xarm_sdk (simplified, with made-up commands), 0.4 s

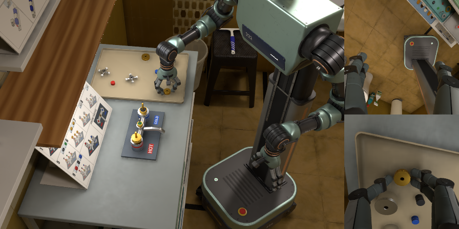R 312 -353 871, 0 0 -100, 91 -41 0, 35, tips 0 -27 145, 12 25 146, -12 25 146. L 242 249 897, -1 -2 -100, -7 -100 2, 126, tips 0 75 145, 12 -74 147, -12 -74 147. Base. Camera 996 778 2244, -34 -55 -76, -84 54 -1
right.set_servo_cartesian([311.9, -352.6, 870.5, 179.8, 0.0, 65.7])
right.set_gripper_position(237)
right.move_thumb(0.0, -26.9, 145.4)
right.move_index(11.5, 25.2, 146.5)
right.move_middle(-11.5, 25.4, 146.4)
left.set_servo_cartesian([242.2, 248.8, 896.6, 179.0, 0.4, -3.7])
left.set_gripper_position(850)
left.move_thumb(0.0, 75.1, 145.4)
left.move_index(11.5, -74.1, 146.5)
left.move_middle(-11.5, -74.1, 146.5)
base.move(0.0, 0.0, 0.0)

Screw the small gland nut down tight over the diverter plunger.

right.set_servo_cartesian([311.8, -353.0, 867.8, 179.8, 0.1, 65.6])
right.set_gripper_position(118)
right.move_thumb(0.0, -21.9, 145.3)
right.move_index(11.5, 20.2, 146.5)
right.move_middle(-11.5, 20.4, 146.4)
left.set_servo_cartesian([242.4, 248.9, 896.5, 178.9, 0.4, -3.8])
base.move(-0.1, -0.1, 0.0)
